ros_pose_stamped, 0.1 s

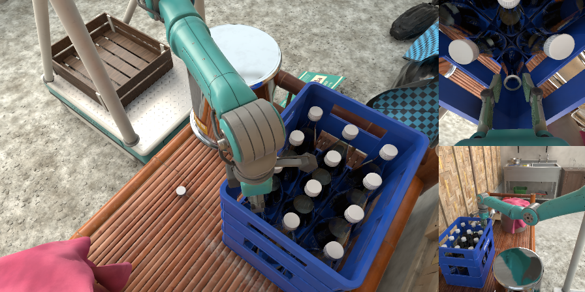R 994 -358 306, 8 7 -99, 70 -71 1, 38. Camera 1089 -578 867, -34 41 -85, 79 62 -2
pose: {position: {x: 0.9942, y: -0.3576, z: 0.3057}, orientation: {x: -0.923, y: -0.381, z: -0.048, w: 0.017}}
gripper: {position: 0.0381}

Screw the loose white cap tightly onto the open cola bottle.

pose: {position: {x: 0.9940, y: -0.3577, z: 0.3348}, orientation: {x: -0.923, y: -0.381, z: -0.049, w: 0.006}}
